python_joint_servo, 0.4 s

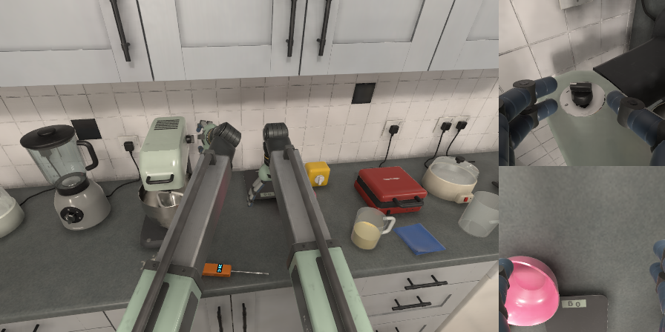R joints 0 103 228 0 -103 -90, 683 -170 167, 0 0 -100, 0 100 0, 126, tips 0 -75 146, 12 74 147, -12 74 147. L joints -18 104 243 -44 -56 30, 864 50 312, 83 34 -45, -52 15 -84, 46, tips 0 32 145, 12 -31 146, -12 -31 147. Torso joints 673. Camera 48 -12 747, 82 -11 -57, -13 -99 0
right.servo_j([0.000, 1.794, 0.228, 0.000, -1.794, -1.571])
right.gripper.move(0.126)
right.move_thumb(0.000, -0.075, 0.146)
right.move_index(0.012, 0.074, 0.147)
right.move_middle(-0.012, 0.074, 0.147)
left.servo_j([-0.319, 1.807, 0.243, -0.773, -0.985, 0.521])
left.gripper.move(0.046)
left.move_thumb(0.000, 0.032, 0.145)
left.move_index(0.012, -0.031, 0.146)
left.move_middle(-0.012, -0.031, 0.147)
torso.move(0.673)

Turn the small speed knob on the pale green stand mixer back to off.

left.servo_j([-0.250, 1.763, 0.268, -0.753, -0.898, 0.510])
left.move_index(0.012, -0.031, 0.147)
